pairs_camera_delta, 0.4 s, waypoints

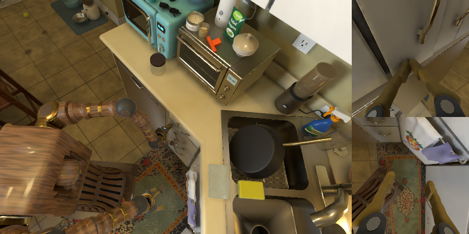R -94 397 886, 23 30 93, 43 82 -37, 72. L -41 62 1214, 37 -40 84, -31 80 52, 0. Camera 1803, 5 -43 -90

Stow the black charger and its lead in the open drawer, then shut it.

R: position x=+0 y=+0 z=+0 | L: position x=+5 y=-4 z=+2 rotation rx=+0.0 ry=+0.1 rz=+0.0 grip=+1
